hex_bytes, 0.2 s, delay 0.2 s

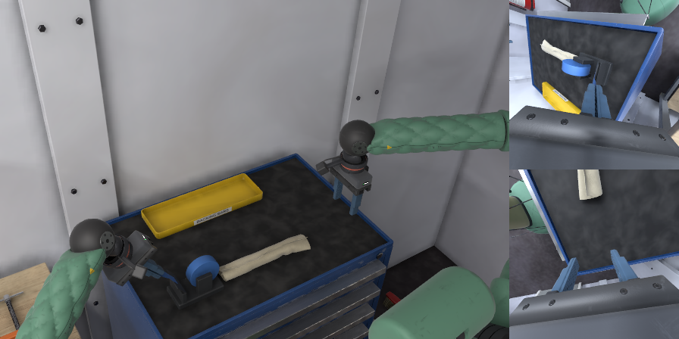R 284 1028 1161, 0 100 0, -52 0 85, 60. L -178 1021 897, 52 79 33, -67 62 -42, 1. Base. Camera 1148, 3 62 78, 100 -4 0

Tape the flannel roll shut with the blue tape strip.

80080080080080080076B7F77758146E37F7804FFF800800800
